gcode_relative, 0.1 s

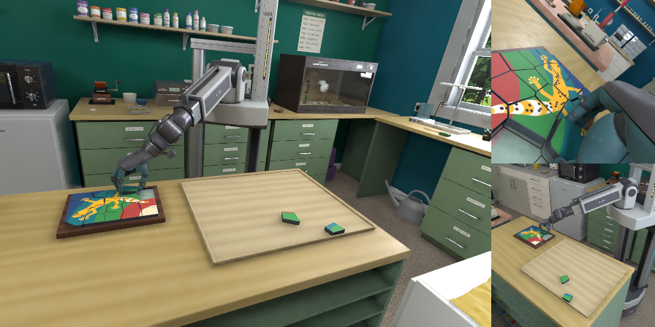R 621 -241 38, 10 -14 -98, 58 -79 18, 45, tips 14 15 122, 24 74 123, 6 76 123, -8 29 64, -18 31 57. Base. Camera 1405 136 490, -92 0 -38, -4 100 9

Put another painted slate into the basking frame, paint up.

G91 G1 X0.2 Y0.4 Z-0.1 A-0.1 B-0.1 C0.0 S30.5
